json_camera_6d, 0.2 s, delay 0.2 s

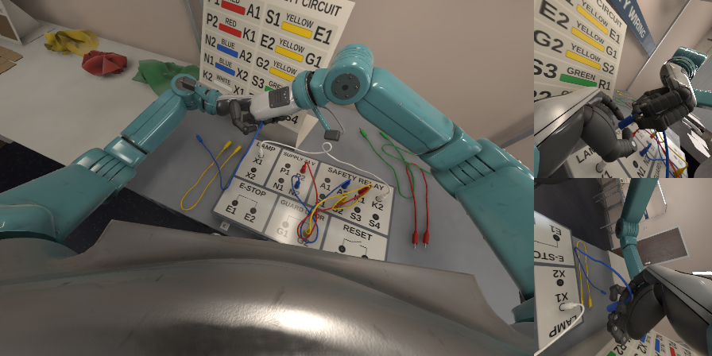R -17 -142 447, -24 0 97, -97 6 -24, 0, tips 17 36 106, 19 54 109, 6 45 63. L -13 -128 466, 58 81 -11, -80 53 -27, 10, tips 18 -29 107, 18 -64 108, 6 -44 66. Base. Camera 1355, 0 -44 -90
{"right": {"position": [-0.017, -0.142, 0.447], "rotation": [0.056, 0.998, 0.016, -0.970, 0.058, -0.235], "gripper": 0.000, "thumb": [0.017, 0.036, 0.106], "index": [0.019, 0.054, 0.109], "middle": [0.006, 0.045, 0.063]}, "left": {"position": [-0.013, -0.128, 0.466], "rotation": [0.157, -0.243, -0.957, -0.802, 0.534, -0.267], "gripper": 0.010, "thumb": [0.018, -0.029, 0.107], "index": [0.018, -0.064, 0.108], "middle": [0.006, -0.044, 0.066]}, "base": [0.000, 0.000, 0.000]}

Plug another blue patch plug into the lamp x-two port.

{"right": {"position": [-0.018, -0.142, 0.447], "rotation": [0.056, 0.998, 0.016, -0.970, 0.059, -0.236], "gripper": 0.000, "thumb": [0.018, 0.047, 0.100], "index": [0.021, 0.043, 0.102], "middle": [0.006, 0.045, 0.063]}, "left": {"position": [-0.018, -0.136, 0.466], "rotation": [0.157, -0.244, -0.957, -0.802, 0.535, -0.268], "gripper": 0.010, "thumb": [0.018, -0.028, 0.107], "index": [0.017, -0.064, 0.108], "middle": [0.006, -0.044, 0.073]}, "base": [0.000, 0.000, 0.000]}
